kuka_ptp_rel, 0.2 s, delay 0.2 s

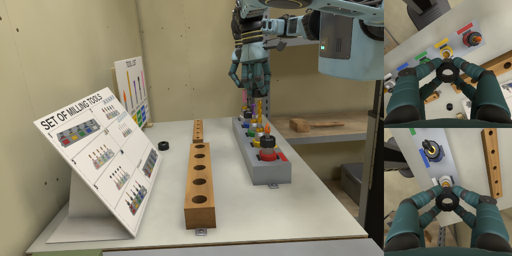R joints 71 90 -65 137 96 -88 65, 338 -288 210, 4 10 -99, 95 -31 1, 14, tips 20 -15 129, 19 15 130, -19 16 130, -19 -18 130. L joints 105 21 -95 114 108 -88 -28, 331 17 230, -8 6 -99, 49 87 1, 16, tips 20 15 129, 19 -17 130, -19 -16 130, -19 16 130. Torso joints 716. Base. Camera 474 827 376, 7 -95 -29, -100 -5 -9

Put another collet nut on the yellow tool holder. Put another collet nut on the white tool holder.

R: PTP_REL {A1 0.01, A2 0.05, A3 0.02, A4 0.05, A5 0.05, A6 0.01, A7 0.01}
R: GRIP(0.0)
L: PTP_REL {A1 -0.06, A2 -0.12, A3 -0.03, A4 -0.04, A5 -0.08, A6 0.03, A7 0.07}
L: GRIP(1.4)
